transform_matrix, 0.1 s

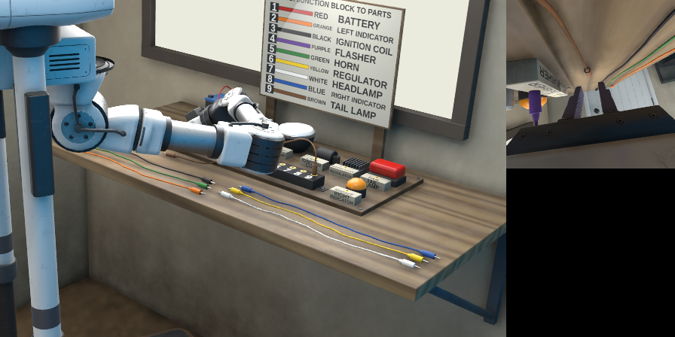R 624 392 44, -45 67 -59, -83 -55 0, 29. Base. Camera -218 -1372 727, 49 80 -36, 86 -51 5
matrix: 0.327 -0.833 -0.447 0.624 -0.496 -0.554 0.669 0.392 -0.804 0.003 -0.594 0.044; gripper: 0.029
base: 0.000 0.000 0.000

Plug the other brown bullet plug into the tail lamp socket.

matrix: 0.379 -0.833 -0.403 0.623 -0.573 -0.553 0.605 0.393 -0.726 0.001 -0.687 0.035; gripper: 0.020
